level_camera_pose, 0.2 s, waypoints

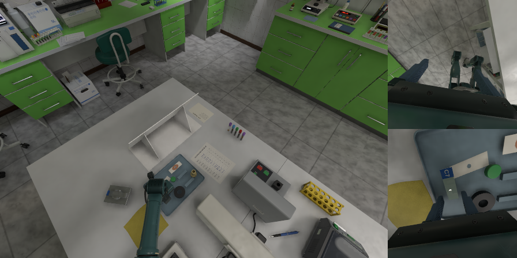R -133 833 150, 0 100 0, 67 0 75, 42. L -937 546 -29, 0 100 0, 99 0 10, 110. Base. Camera 860, 1 84 55, 100 -1 0
R467708287500600500567500575042 L266637243500600500599500510110 B500500500

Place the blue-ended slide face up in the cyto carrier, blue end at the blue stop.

R467711287500600500567500574042
